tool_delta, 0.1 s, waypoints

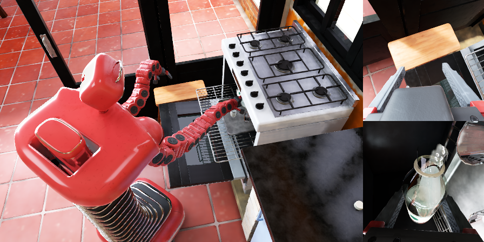R 323 1335 1238, 69 40 61, -39 91 -15, 65. L -218 1278 1428, 21 87 45, 98 -16 -14, 80. Camera 1428, -6 78 63, 100 8 0

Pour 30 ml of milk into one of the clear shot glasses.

R500500501502499503490 L500500500499499500500
